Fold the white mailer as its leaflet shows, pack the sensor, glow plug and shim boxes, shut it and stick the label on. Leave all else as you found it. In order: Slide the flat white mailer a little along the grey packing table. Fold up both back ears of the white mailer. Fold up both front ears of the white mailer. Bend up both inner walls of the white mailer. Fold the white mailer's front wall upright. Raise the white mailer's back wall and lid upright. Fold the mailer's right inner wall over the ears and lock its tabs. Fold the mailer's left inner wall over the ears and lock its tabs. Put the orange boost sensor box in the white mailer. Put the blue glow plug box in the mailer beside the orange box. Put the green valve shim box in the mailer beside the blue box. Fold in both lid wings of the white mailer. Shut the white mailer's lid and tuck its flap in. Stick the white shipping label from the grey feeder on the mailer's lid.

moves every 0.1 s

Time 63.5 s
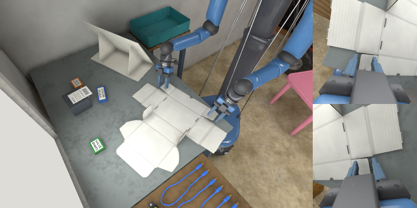C554 R512712441494590456426525562042e584653509 L578711385458590486426475562042e669652437

R504507498496500495500 L496507503504500505500
R509493494497500497500 L493493507503500504500
R510483491497500497500 L491482509503500504500
R510475491497500496500 L490475509503500503500
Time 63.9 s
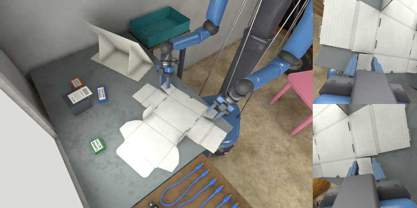C554 R516707438499588452428533561042e584653509 L575707388453588491428467561043e670652438

R512474489497500496500 L486475511503500503500
R514478488497500497500 L484478512503500504500
R515484487498500498500 L485484513
R516491488 L486491513
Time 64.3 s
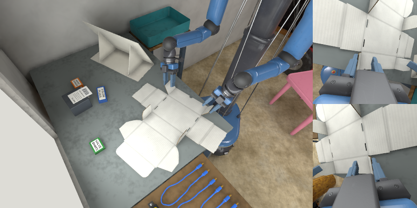C554 R522699433502586449429537560042e585653510 L569699394450586493429463560043e669652436

R517500486500500500500 L484500514
R518507484501500501500 L482507515499501499500
R517510485501500502500 L482510514498501498500
R515511487501500501500 L484511513499500498500
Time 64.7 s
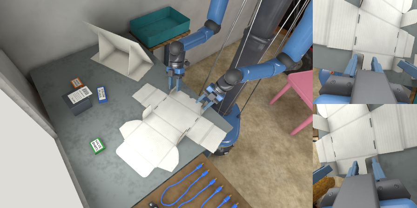C554 R530702427500587450428535561042e587653511 L561702400451587492428466561043e665653433

R514512489 L487512512
R512513490 L488513511500500500500
R510515492 L490515508
R508516494 L493516506
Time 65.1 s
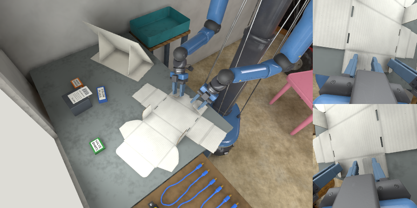C554 R534707423500587451428534561042e587653511 L557707404452587492428466561042e662653431

R505514496 L496514504
R502511498 L498511502
R501507499500500500500 L499507501
hold
